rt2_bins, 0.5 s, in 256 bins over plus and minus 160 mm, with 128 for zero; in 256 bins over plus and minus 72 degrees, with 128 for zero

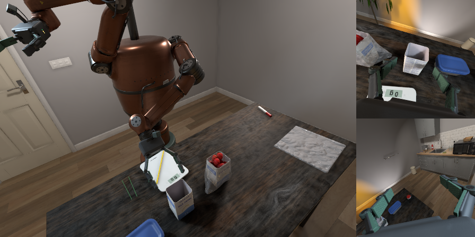R 260 -543 627, 75 -59 -30, -62 -79 0, 138. L 649 -223 134, 81 0 -59, 0 -100 -1, 113. Camera 1063 -384 715, -72 41 -56, 55 83 -10

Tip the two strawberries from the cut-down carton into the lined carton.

0 128 128 128 128 128 128 0 142 128 117 128 128 128 56
